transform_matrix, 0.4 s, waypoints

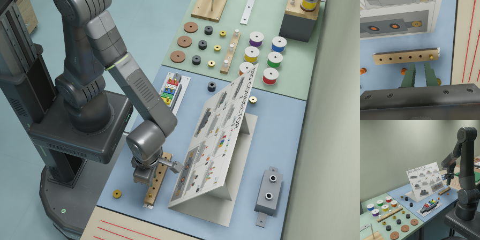R 364 -205 84, 0 1 -100, -2 -100 -1, 19. Base. Camera 604 -684 1188, -17 53 -83, 95 30 0
matrix: 1.000 -0.017 0.005 0.364 -0.017 -1.000 0.010 -0.205 0.004 -0.010 -1.000 0.084; gripper: 0.019
base: 0.000 0.000 0.000

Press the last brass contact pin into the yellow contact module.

matrix: 1.000 -0.026 0.003 0.369 -0.026 -1.000 -0.002 -0.234 0.003 0.002 -1.000 0.072
base: 0.000 -0.001 -0.001
